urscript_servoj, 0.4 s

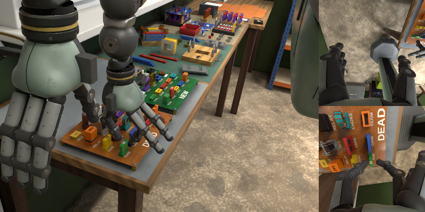R joints 95 6 -110 100 -70 6 5, 425 23 47, -8 0 -100, -100 3 8, 19, tips 0 -19 145, 23 102 129, 0 18 147, -23 98 133. L joints 135 55 -125 133 -76 20 -107, 399 271 215, 0 0 -100, 0 -100 0, 126, tips 0 76 145, 23 -74 147, 0 -74 147, -23 -74 147. Torso joints 658. Base. Camera 179 535 471, 27 -82 -51, -93 -36 8
servoj([1.6558, 0.1088, -1.9213, 1.7396, -1.2153, 0.1072, 0.0802]) # right
rq_move(216) # right
set_thumb([0.000, -0.019, 0.145]) # right
set_index([0.023, 0.102, 0.129]) # right
set_middle([0.000, 0.018, 0.147]) # right
set_ring([-0.023, 0.098, 0.133]) # right
servoj([2.3550, 0.9562, -2.1881, 2.3211, -1.3210, 0.3451, -1.8692]) # left
rq_move(0) # left
set_thumb([0.000, 0.076, 0.145]) # left
set_index([0.023, -0.074, 0.147]) # left
set_middle([0.000, -0.074, 0.147]) # left
set_ring([-0.023, -0.074, 0.147]) # left
set_torso([0.658])
set_base([0.000, 0.000, 0.0000])

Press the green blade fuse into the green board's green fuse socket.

servoj([1.6288, 0.0904, -1.9363, 1.7103, -1.1984, 0.0850, 0.0705]) # right
rq_move(215) # right
set_thumb([0.000, -0.019, 0.144]) # right
set_index([0.023, 0.102, 0.130]) # right
set_ring([-0.023, 0.102, 0.130]) # right
set_base([0.000, 0.000, 0.0001])
